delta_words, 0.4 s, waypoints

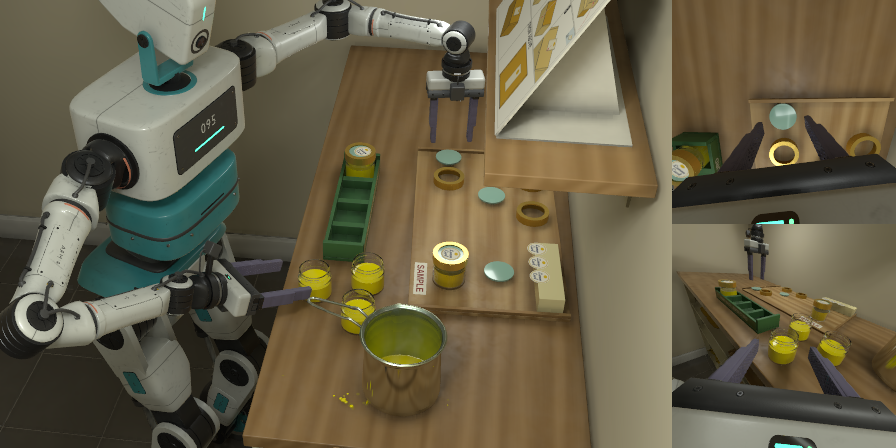R -104 1220 1393, 76 34 55, 58 -1 -81, 92. L 263 1211 1897, 0 100 0, 100 0 3, 76. Base. Camera 1290, -1 61 79, 100 1 0

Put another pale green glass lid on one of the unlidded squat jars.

R right 28 down 38 away 18 ccw 1 L left 2 down 47 B500500500
